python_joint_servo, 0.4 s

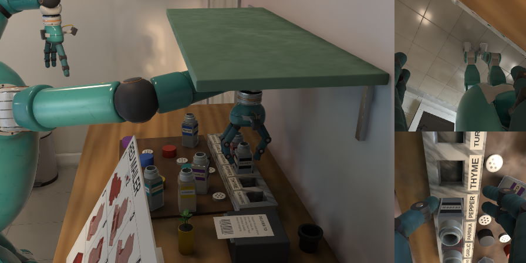R joints 100 88 -74 64 -78 97 24, 520 -535 111, -3 3 -100, -91 42 4, 55, tips 0 -36 145, 12 35 147, -12 36 147. L joints 132 85 -72 130 -53 97 -13, 321 196 219, 0 0 -100, 0 -100 0, 126, tips 0 75 145, 12 -74 147, -12 -74 147. Torso joints 426. Base. Camera -189 -1272 617, 55 73 -40, 80 -60 0
right.servo_j([1.752, 1.541, -1.300, 1.113, -1.359, 1.689, 0.421])
right.gripper.move(0.055)
right.move_thumb(0.000, -0.036, 0.145)
right.move_index(0.012, 0.035, 0.147)
right.move_middle(-0.012, 0.036, 0.147)
left.servo_j([2.306, 1.484, -1.255, 2.262, -0.923, 1.694, -0.226])
left.gripper.move(0.126)
left.move_thumb(0.000, 0.075, 0.145)
left.move_index(0.012, -0.074, 0.147)
left.move_middle(-0.012, -0.074, 0.147)
torso.move(0.426)
base.move(0.000, 0.000, 0.000)

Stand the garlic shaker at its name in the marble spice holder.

right.servo_j([1.685, 1.728, -1.278, 1.424, -1.255, 1.745, 0.359])
right.move_thumb(0.000, -0.037, 0.145)
right.move_index(0.012, 0.036, 0.147)
left.servo_j([2.306, 1.484, -1.256, 2.261, -0.924, 1.694, -0.227])
